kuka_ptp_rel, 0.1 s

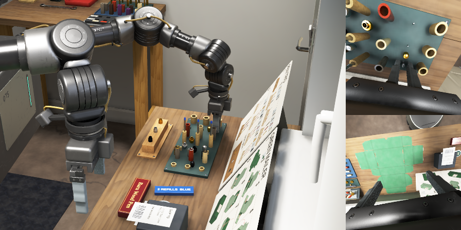R joints -20 146 30 92 -84 51 121, 458 -425 383, 0 0 -100, 0 100 0, 110. L joints 100 29 -127 55 -67 25 112, 647 406 32, 0 0 -100, 12 99 0, 18. Torso joints 673. Base. Camera 726 -1231 1022, -12 86 -50, 99 14 1

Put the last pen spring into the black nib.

L: GRIP(0.0)
